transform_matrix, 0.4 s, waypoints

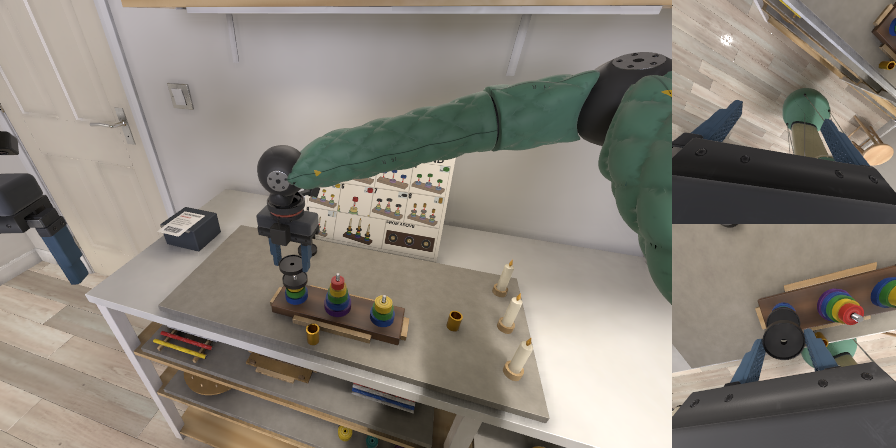R 663 73 152, 1 0 -100, -34 -94 0, 55. L 447 364 327, 0 0 -100, 0 -100 0, 110. Camera 150 1 586, 83 -3 -55, -4 -100 0
right matrix: 0.941 -0.338 0.009 0.663 -0.338 -0.941 0.001 0.073 0.008 -0.004 -1.000 0.152; gripper: 0.055
left matrix: 1.000 0.000 0.000 0.447 0.000 -1.000 -0.003 0.364 0.000 0.003 -1.000 0.327; gripper: 0.110

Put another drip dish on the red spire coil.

right matrix: 0.941 -0.339 0.003 0.640 -0.339 -0.941 -0.002 -0.008 0.004 0.001 -1.000 0.174; gripper: 0.045
left matrix: 1.000 0.000 0.000 0.447 0.000 -1.000 -0.003 0.363 0.000 0.003 -1.000 0.326
